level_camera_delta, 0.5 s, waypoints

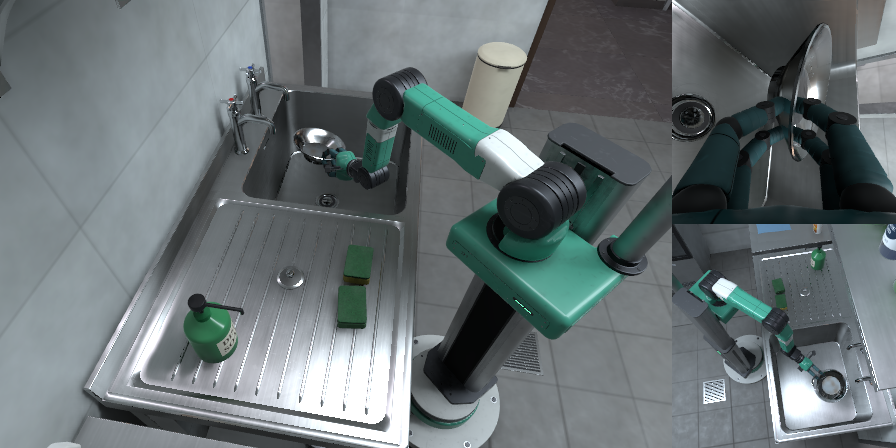R -13 936 1080, -53 43 74, -2 -87 49, 0, tips 19 -4 145, 18 9 146, -18 8 146, -18 -5 145. Camera 1139, 1 76 65, 100 -1 0

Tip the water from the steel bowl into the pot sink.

R500502500475520531501t500519489i500465476m500467479r500528483
